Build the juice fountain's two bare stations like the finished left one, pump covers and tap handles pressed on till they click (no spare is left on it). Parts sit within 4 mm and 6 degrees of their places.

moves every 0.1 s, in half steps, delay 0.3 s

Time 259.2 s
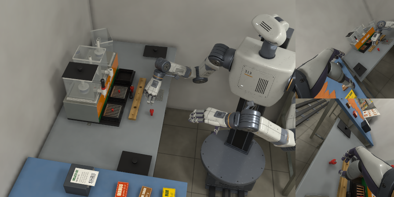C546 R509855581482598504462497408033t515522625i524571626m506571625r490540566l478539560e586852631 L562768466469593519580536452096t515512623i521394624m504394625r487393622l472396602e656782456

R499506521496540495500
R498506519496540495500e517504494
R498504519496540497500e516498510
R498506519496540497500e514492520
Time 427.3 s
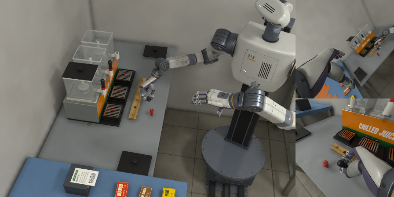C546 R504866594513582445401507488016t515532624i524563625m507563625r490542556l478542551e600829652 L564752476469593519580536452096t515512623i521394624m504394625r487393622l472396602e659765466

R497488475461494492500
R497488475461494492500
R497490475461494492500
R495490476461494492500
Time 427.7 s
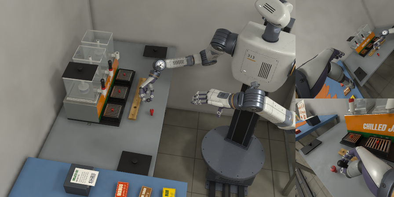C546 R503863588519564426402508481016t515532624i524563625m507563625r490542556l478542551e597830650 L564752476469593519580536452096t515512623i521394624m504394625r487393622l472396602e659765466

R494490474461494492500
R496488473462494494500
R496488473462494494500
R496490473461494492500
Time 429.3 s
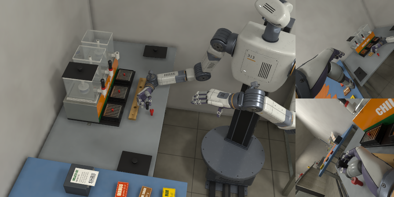C546 R502858573534498406406502466016t515532624i524563625m507563625r490542556l478542551e587841627 L564752476469593519580536452096t515512623i521394624m504394625r487393622l472396602e659765466

R511500504
R524500509
R532502511
R532502511
R523500507
R511500504
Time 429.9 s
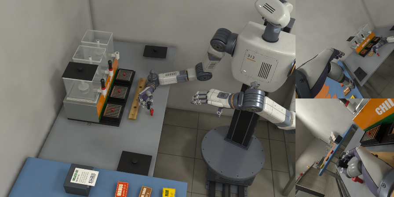C546 R505858574534498406406502466016t515532624i524563625m507563625r490542556l478542551e589841628 L564752475469593519580536452096t515512623i521394624m504394625r487393622l472396602e659765466

R503500501
hold
R503500501
hold
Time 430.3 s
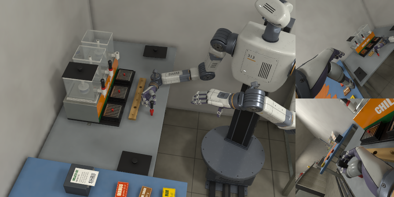C546 R508858575534498406406502466016t515532624i524563625m507563625r490542556l478542551e594841629 L564752475469593519580536452096t515512623i521394624m504394625r487393622l472396602e659765466

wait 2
R497504499503500501500
R498510501
R500516500503500501500
R502520499
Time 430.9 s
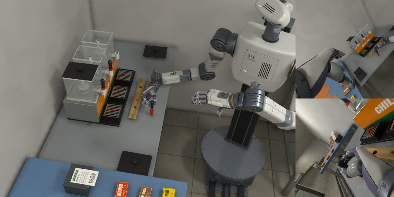C546 R509858576534498406406502466016t515532624i524563625m507563625r490542556l478542551e594841629 L564752476469593519580536452096t515512623i521394624m504394625r487393622l472396602e659765466

R499516498
R500508500
hold
hold
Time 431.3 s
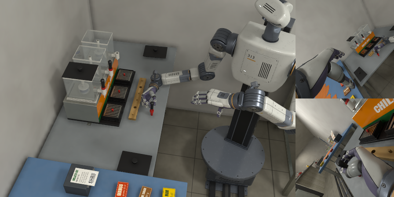C546 R509861576534500406406502466016t515532624i524563625m507563625r490542556l478542551e594841629 L564752476469593519580536452096t515512623i521394624m504394625r487393622l472396602e659765466

R500504500
R500506500
R500508500
R500508500
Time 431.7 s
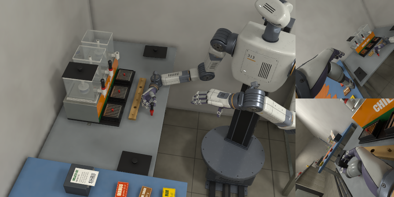C546 R509862576534500406406502466016t515532624i524563625m507563625r490542556l478542551e593841628 L564752476469593519580536452096t515512623i521394624m504394625r487393622l472396602e659765466

R500506500
hold
hold
Rt501506498i499496499m499497499
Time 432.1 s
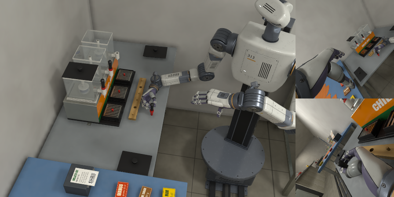C546 R509863576534500406406502466016t515532624i524563625m507563625r490542556l478542551e593841628 L564752475469593519580536452096t515512623i521394624m504394625r487393622l472396602e659765466

R497500499t499500500i500499500m500499500
Rt500498500i500502500m500502500
Rt500496500i500505500m500505500
Rt500493500i500508500m500508500r500499502l500499501
Ri500505500m500506500r500497503l501497503
R500500500m500503500r500499506l500499504
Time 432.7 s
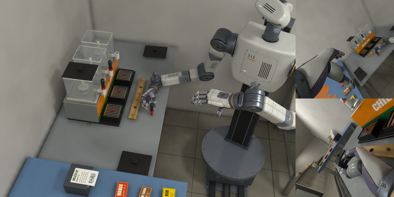C546 R508863575534500406406502466019t515530625i524565626m507564625r490542556l478542551e592841628 L564752476469593519580536452096t515512623i521394624m504394625r487393622l472396602e659765466

R500498500r500499504l500499503
R500486500i500499500r500500503l500501504
R500470500r500500502l501499504
R502454499r500500502l501499504
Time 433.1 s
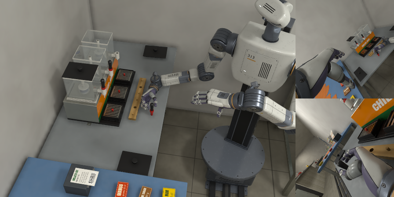C546 R508863575534500406406502466032t515524625i524571626m507570625r490540560l478540554e592841628 L564752475469593519580536452096t515512623i521394624m504394625r487393622l472396602e659765466

R502448499r500500502
R500454500r500500502
R500468500r500500502
R500482500
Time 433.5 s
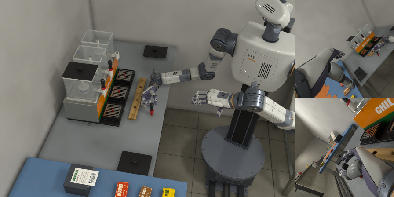C546 R508857575534500406406502466032t515523625i524570626m507570625r490540563l479539559e594841629 L564752475469593519580536452096t515512623i521394624m504394625r487393622l472396602e659765466

hold
hold
hold
R498500501505498506500t500506500i500494500m500495500
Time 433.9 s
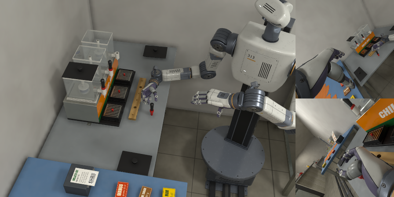C546 R509851575534500406406502466032t515523625i524570626m507570625r490540565l479539559e596840631 L564752476469593519580536452096t515512623i521394624m504394625r487393622l472396602e659765466

R498498501512494512500
R497496499520488519500i500494500m500495500
R499496498524486522500t500505500i500494500m500495500
R499496498525486526500t500504500i500494500m500495500
R501496497528486527500t500504500i500494500m500495500
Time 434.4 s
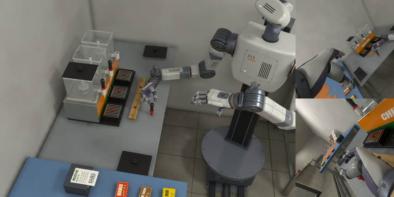C546 R508851575536507407407499464022t515528625i524565626m507566625r490540565l479539559e595840632 L564752475469593519580536452096t515512623i521394624m504394625r487393622l472396602e659765466

R501494497528484527500t500505500i500493500m500495500
R499494498528484527500t500505500i500494500m500495500
R499496498528484527500t500505500i500493499m500495500
R500496496528486527500t500505500m500495500
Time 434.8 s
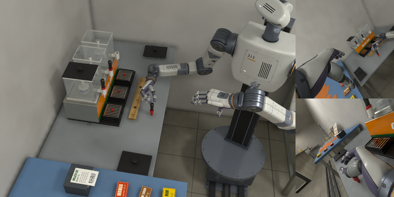C546 R509851575542530414412491454011t515533625i524558626m507560625r490540565l479539559e590837637 L564752476469593519580536452096t515512623i521394624m504394625r487393622l472396602e659765466

R500496496528486527500t500505500m500495500
R503496496528484527500t500505500m500495500
R501496497528484527500t500505498i499498499m500498499
R502496495528484527500t500509497i498496499m499496498r500501498l500500498
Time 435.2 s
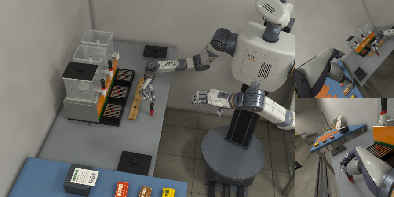C546 R508851575543553427419486443000t515539625i524551625m507554625r490540565l479539559e586834642 L564752476469593519580536452096t515512623i521394624m504394625r487393622l472396602e659765466

R502496495527486525500t501514495i498493498m499494497r500500497l501500497
R502496495527486525500t500506498i499497499m500498499r500500497
R502496495528484527500t501503499i499498499m500499500r500500497l501501497
R503498496528484527500r500500497
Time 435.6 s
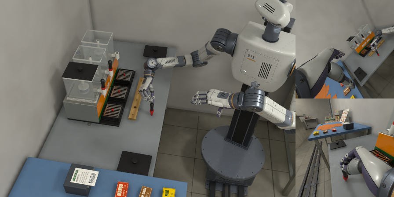C546 R509851575538573444429484431000t515542624i524550625m506551625r490540564l479539558e583830646 L564752476469593519580536452096t515512623i521394624m504394625r487393622l472396602e659765466

R505498496527484525500r500501498l500501498
R504498494528486527500r500501499
R504498494528486527500
R504498494525484526500m500499499
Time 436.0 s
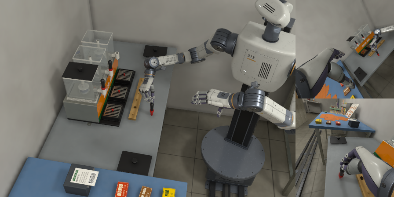C546 R509851575529588463439487422000t515542624i523550625m506551625r490540561l479540555e579827650 L564752475469593519580536452096t515512623i521394624m504394625r487393622l472396602e659765466

R505500496525484526500
R505500496527486525500
R503500496524488522500
R503500496519490517500
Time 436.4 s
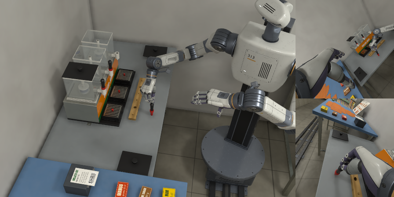C546 R509851574515597483450492414000t515542624i523551625m506551625r490541560l479540554e575823654 L564752475469593519580536452096t515512623i521394624m504394625r487393622l472396602e659765466

R502500499511494510500
R502500499
hold
R500500500500500500500
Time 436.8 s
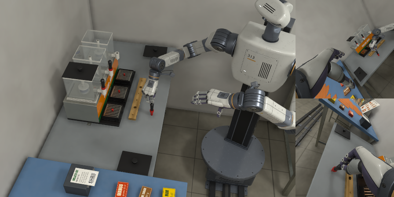C546 R509851574501600499457499410000t515542624i523551625m506551625r490541560l479540554e572820656 L564752475469593519580536452096t515512623i521394624m504394625r487393622l472396602e659765466

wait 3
R498508501
R497518504501500502500
R497522504
R498520501
R500522500t501506498i499495499m500498499l500500501
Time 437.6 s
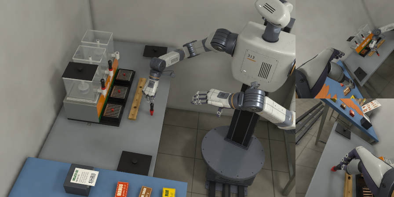C546 R509852575500600500458500409000t515542624i523551625m506551625r490541560l479540554e571819656 L564752475469593519580536452096t515512623i521394624m504394625r487393622l472396602e659765466

R501530502t501507498
R501538502
R499544503
R499546503
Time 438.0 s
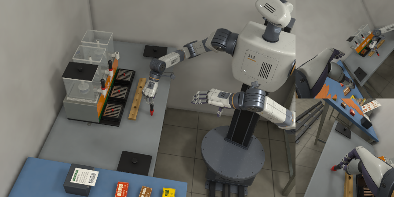C546 R509854575499600500458499409000t515541624i523550625m506550624r490541560l479540554e572820655 L564751476469593519580536452096t515512623i521394624m504394625r487393622l472396602e659765466

R500544504
R500536504
R498524505
R498512505
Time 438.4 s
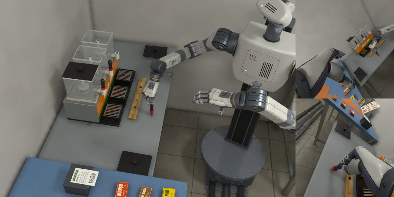C546 R509854574497600499458498409000t514542624i523549625m506550623r490541560l479540555e572820655 L565751476469593519580536452096t515512623i521394624m504394625r487393622l472396602e659766466

R499502503
R501492502
R500484500
R500484500t501508497i499497498m500497499l500500499
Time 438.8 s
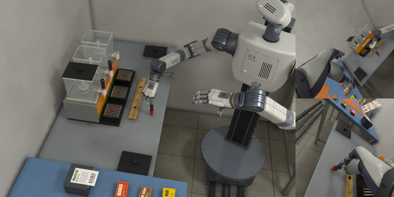C546 R509854575499600500458500409000t514542624i523549625m506550623r490541560l479540555e572820656 L564752476469593519580536452096t515512623i521394624m504394625r487393622l472396602e659766466

Rt501509497
Rt501510496i499496498r500501499
Rt502511496m499496498r500501498l500501499
Rl500501498
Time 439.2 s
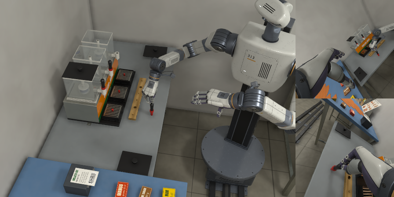C546 R509852575500600500458500409000t515542624i523549625m506551624r490541560l479540555e571819656 L564751476469593519580536452096t515512623i521394624m504394625r487393622l472396602e659765466

Rt502513496i499497498m499495498r499501498
Rt502513495
Rt501505499i500501500m500499500r500501497l500501498
Rt501502499i501502500m500501500r500499500l501500500
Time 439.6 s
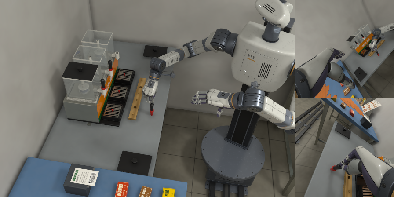C546 R509852575500600500458500409000t514542624i523547625m506550624r490542559l478541553e571819656 L564752476469593519580536452096t515512623i521394624m504394625r487393622l472396602e659765466

Rr500499503l501499502
Ri501502500r500499505l501498504
Rm500499500r500499504
Rt501504498
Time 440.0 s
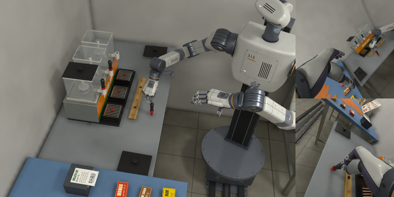C546 R509852575500600500458500409000t514541625i523548625m506550625r490543557l478542552e571819656 L564752476469593519580536452096t515512623i521394624m504394625r487393622l472396602e659765466

R500498500
R500492500500498500500t500499499i501507501m501504500r500500501l500500501
R500486500499496503500t500488501i502517502m501514501r500500502l500500502
R502490499499490507500t500481501i503524502m500520501l501499503
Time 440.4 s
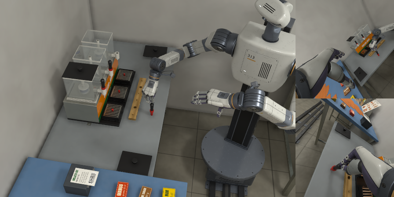C546 R509852575500600500458500409000t514541624i524548625m506550625r490541561l479540555e571819656 L564752475469593519580536452096t515512623i521394624m504394625r487393622l472396602e659765466

R503496501501484511500i501520500m500517500r500500502l501499503
R503502501501478515500i499512499r500500502l500500502
R503502501500474520500i498504499m500503500r500500502
R504504500500470520500t501499500i499500499
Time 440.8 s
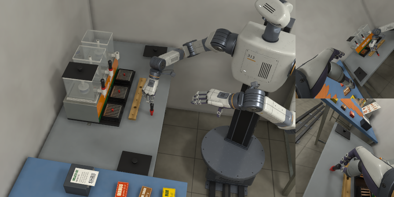C546 R509850575498600500461499408015t514532624i525561627m507562625r490541563l479539557e571818657 L564752475469593519580536452096t515512623i521394624m504394625r487393622l472396602e659765466

R504502500501468522500
R503504501501468522500
R504504503501470522500
R504504503500470520500
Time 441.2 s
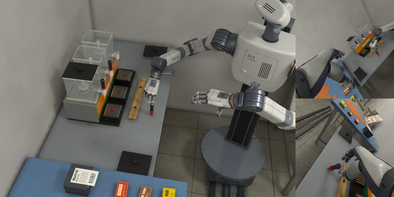C546 R509850575486599499477496403035t514522625i524572626m506571625r490541565l478539559e572817659 L564752475469593519580536452096t515512623i521394624m504394625r487393622l472396602e659765466

R504504503499470521500
R503504501499470521500
R504504503501470522500
R503504501501470522500
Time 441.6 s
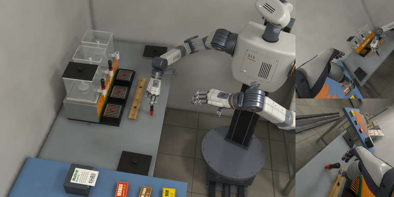C546 R509851575472596495499495400034t515522625i524571625m506571625r490541566l478539559e574814662 L564752475469593519580536452096t515512623i521394624m504394625r487393622l472396602e659765466

R504504503500470520500
R503504501499474516500
R503502501500480513500
hold
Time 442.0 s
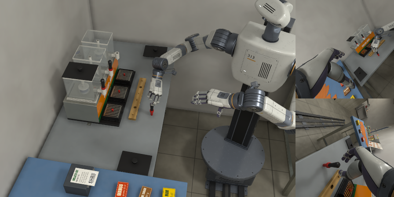C546 R509851575460591489520497402034t515522625i524571625m506571625r490541566l478539559e575812664 L564752476469593519580536452096t515512623i521394624m504394625r487393622l472396602e659765466

R501500502502496504500
R500500500501498502500
hold
hold
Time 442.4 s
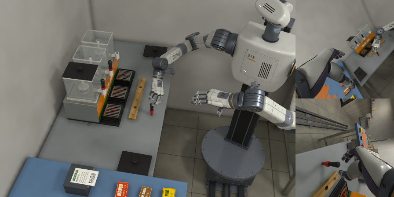C546 R509851575453587482534499406034t515522625i524571625m506571625r490541566l478539559e575811665 L564752476469593519580536452096t515512623i521394624m504394625r487393622l472396602e659765466

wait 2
R500514500
R499530498
R500540500
R498538501
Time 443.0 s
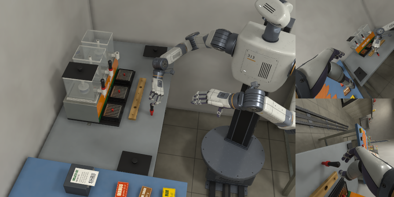C546 R509851575453586482535500406034t515522625i524571625m506571625r490541566l478539559e575811665 L564752475469593519580536452096t515512623i521394624m504394625r487393622l472396602e659765466

R500528500
R500514500
R500506500
R500502500
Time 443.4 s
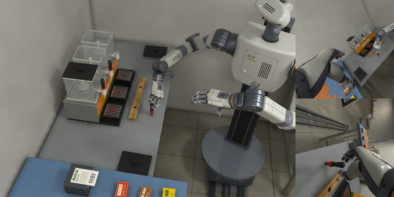C546 R509858575453586482535500406034t515522625i524571625m506571625r490541566l478539559e576813664 L564752475469593519580536452096t515512623i521394624m504394625r487393622l472396602e659765466

hold
hold
hold
Rt500506500i500495500m500495500
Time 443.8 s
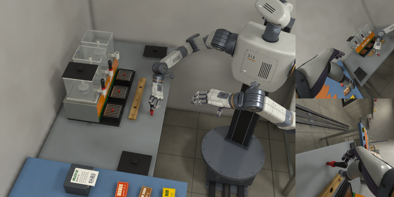C546 R509860575453586482535500406034t515522625i524571625m506571625r490541566l478539559e577813664 L564752475469593519580536452096t515512623i521394624m504394625r487393622l472396602e659765466

hold
Rt500506500i500495500m500495500
Rt500505500i500495500m500495500
Rt500505500i500495500m500495500
Rt500505500i500495500m500495500
Rt500503500i499494500m500495500
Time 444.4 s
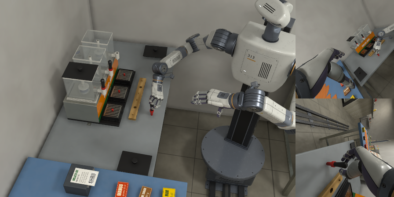C546 R509860575453586482535500406024t515527625i524566625m506566625r490541566l478539559e577813664 L564752475469593519580536452096t515512623i521394624m504394625r487393622l472396602e659765466

Rt500504499i499498499m500498499
Rt501510497i499496498m500497498r500500499l501500499
Rt502516495i499495498m500495497r500500497l501500497
R500494500t502516495i499493498m500494497
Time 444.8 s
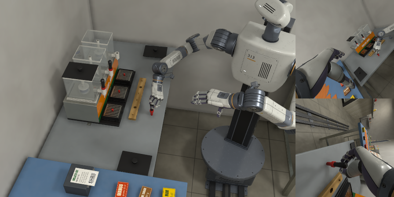C546 R509860575453586482535500406017t515530625i524562626m506562626r490541566l478539559e577813664 L564752475469593519580536452096t515512623i521394624m504394625r487393622l472396602e659765466

R500482500i499492497m500493497r500500497
R500472500r500500497l501500498
R500468500l501501498
R500472500i498492498r500500497l500500498
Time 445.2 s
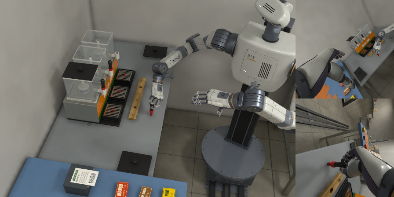C546 R509860575453586482535500406015t515532624i524562626m507562625r490541563l479539557e577813664 L564752475469593519580536452096t515512623i521394624m504394625r487393622l472396602e659765466

R500482500l500500498
R500492500r500501497l500500498
hold
R500498500
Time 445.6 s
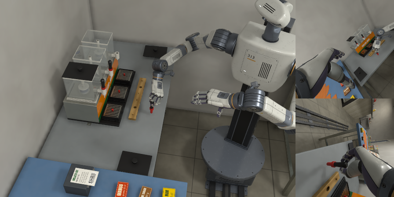C546 R509854575453586482535500406015t515532624i524562625m507562625r490541560l479540555e576811665 L564752475469593519580536452096t515512623i521394624m504394625r487393622l472396602e659765466

Rr499501498l500501498
hold
hold
R499482503500502500500
